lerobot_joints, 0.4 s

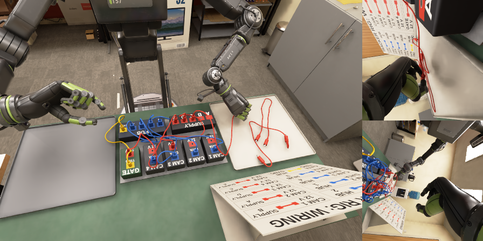R joints 60 33 -44 59 136 -87 -149, 567 -113 284, 44 84 -31, -83 51 22, 13, tips 15 27 124, 15 67 125, 6 43 74, -10 41 66, -22 39 59. L joints 42 55 -77 102 -3 -86 46, 469 420 41, -1 79 -61, -100 -1 0, 2, tips 18 -34 106, 19 -57 108, 7 -45 64, -10 -43 57, -21 -42 52. Torso joints 430. Base. Camera 848 23 625, -54 16 -82, 21 98 5
{"right_j1.pos": 59.6, "right_j2.pos": 32.7, "right_j3.pos": -43.6, "right_j4.pos": 59.4, "right_j5.pos": 136.2, "right_j6.pos": -86.8, "right_j7.pos": -149.1, "right_grip.pos": 14, "right_thumb_x.pos": 14.6, "right_thumb_y.pos": 26.9, "right_thumb_z.pos": 124.1, "right_index_x.pos": 15.0, "right_index_y.pos": 67.0, "right_index_z.pos": 125.3, "right_middle_x.pos": 6.0, "right_middle_y.pos": 43.2, "right_middle_z.pos": 74.4, "right_ring_x.pos": -9.8, "right_ring_y.pos": 40.5, "right_ring_z.pos": 65.6, "right_little_x.pos": -21.6, "right_little_y.pos": 38.7, "right_little_z.pos": 59.3, "left_j1.pos": 42.3, "left_j2.pos": 55.3, "left_j3.pos": -77.4, "left_j4.pos": 101.9, "left_j5.pos": -3.0, "left_j6.pos": -85.5, "left_j7.pos": 46.0, "left_grip.pos": 2, "left_thumb_x.pos": 17.9, "left_thumb_y.pos": -33.7, "left_thumb_z.pos": 106.4, "left_index_x.pos": 18.7, "left_index_y.pos": -57.3, "left_index_z.pos": 108.2, "left_middle_x.pos": 6.8, "left_middle_y.pos": -44.7, "left_middle_z.pos": 63.8, "left_ring_x.pos": -9.8, "left_ring_y.pos": -43.1, "left_ring_z.pos": 56.8, "left_little_x.pos": -21.4, "left_little_y.pos": -41.7, "left_little_z.pos": 51.8, "t1.pos": 430.3, "forward.pos": 0.0, "left.pos": 0.0, "turn_left.pos": 0.0}

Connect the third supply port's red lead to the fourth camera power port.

{"right_j1.pos": 59.6, "right_j2.pos": 32.7, "right_j3.pos": -43.6, "right_j4.pos": 59.4, "right_j5.pos": 136.2, "right_j6.pos": -86.8, "right_j7.pos": -149.1, "right_grip.pos": 14, "right_thumb_x.pos": 14.8, "right_thumb_y.pos": 27.1, "right_thumb_z.pos": 124.1, "right_index_x.pos": 14.7, "right_index_y.pos": 66.7, "right_index_z.pos": 125.2, "right_middle_x.pos": 6.0, "right_middle_y.pos": 43.2, "right_middle_z.pos": 74.6, "right_ring_x.pos": -9.9, "right_ring_y.pos": 40.5, "right_ring_z.pos": 65.5, "right_little_x.pos": -21.4, "right_little_y.pos": 38.7, "right_little_z.pos": 59.3, "left_j1.pos": 45.2, "left_j2.pos": 55.1, "left_j3.pos": -72.2, "left_j4.pos": 102.6, "left_j5.pos": 5.2, "left_j6.pos": -86.7, "left_j7.pos": 45.3, "left_grip.pos": 0, "left_thumb_x.pos": 18.4, "left_thumb_y.pos": -37.9, "left_thumb_z.pos": 104.3, "left_index_x.pos": 19.6, "left_index_y.pos": -52.3, "left_index_z.pos": 105.7, "left_middle_x.pos": 6.8, "left_middle_y.pos": -44.7, "left_middle_z.pos": 63.9, "left_ring_x.pos": -9.9, "left_ring_y.pos": -43.1, "left_ring_z.pos": 56.8, "left_little_x.pos": -21.3, "left_little_y.pos": -41.7, "left_little_z.pos": 51.5, "t1.pos": 430.3, "forward.pos": 0.2, "left.pos": -0.1, "turn_left.pos": 0.0}
